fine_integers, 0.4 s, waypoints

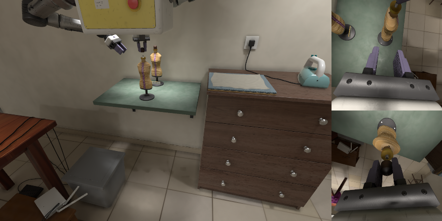R 347 103 1150, 0 0 -100, 54 -84 0, 24. L 360 247 1137, -1 -70 -71, -100 1 0, 35. Base. Camera -642 -305 1340, 83 23 -51, 25 -97 -3
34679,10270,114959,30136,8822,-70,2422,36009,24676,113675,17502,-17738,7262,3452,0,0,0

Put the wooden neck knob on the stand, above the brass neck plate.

34702,10292,115030,24536,19557,-36,1891,36009,24666,113685,17501,-17734,7263,3452,1,-13,1
